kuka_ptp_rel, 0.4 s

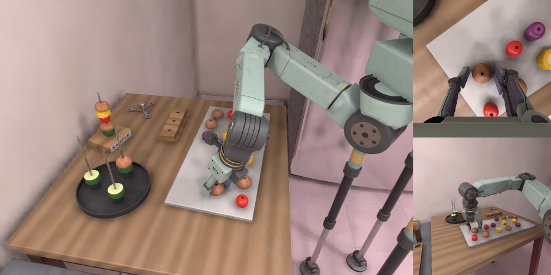R joints 58 108 -84 131 -88 98 133, 620 -19 38, 18 -32 -93, -87 -49 0, 52. Torso joints 614. Base. Camera 730 498 613, -13 -77 -62, -98 18 -2

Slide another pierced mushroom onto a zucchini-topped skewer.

PTP_REL {A1 -0.07, A2 0.04, A3 -0.08, A4 -0.01, A5 0.00, A6 0.01, A7 0.04}
GRIP(39.1)
